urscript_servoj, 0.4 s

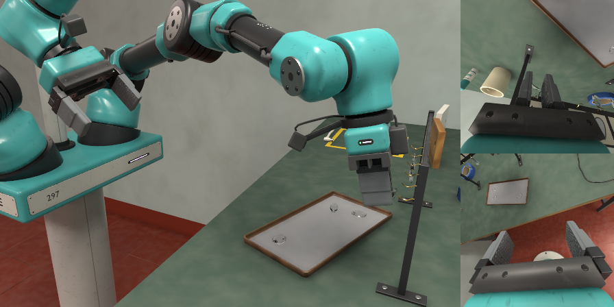R joints -8 4 138 68 -16 115, 439 -234 234, 71 9 -69, -7 -98 -19, 94. L joints -28 77 35 -25 64 41, 838 -114 135, 27 -5 -96, -10 99 -8, 19. Camera 902 -656 377, -47 82 -34, 87 49 0
servoj([-0.1482, 0.0645, 2.4010, 1.1850, -0.2866, 2.0060]) # right
rq_move(0) # right
servoj([-0.4847, 1.3420, 0.6119, -0.4283, 1.1147, 0.7223]) # left
rq_move(202) # left

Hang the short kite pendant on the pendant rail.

servoj([-0.4832, 1.3569, 0.5841, -0.4265, 1.1255, 0.7149]) # left
rq_move(217) # left
